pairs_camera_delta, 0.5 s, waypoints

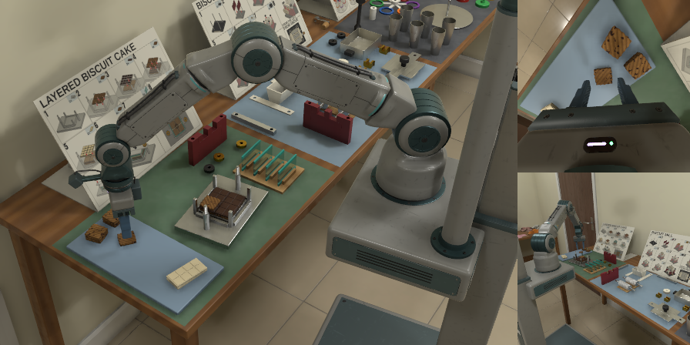R -301 116 1607, -1 77 64, -28 -62 73, 50. Base. Camera 1982, 1 -77 -64

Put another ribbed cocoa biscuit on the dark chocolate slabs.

position x=+0 y=+26 z=+20 rotation rx=-0.5 ry=-1.3 rz=-1.0 | base forward=+0 left=+0 turn_left=+0.0
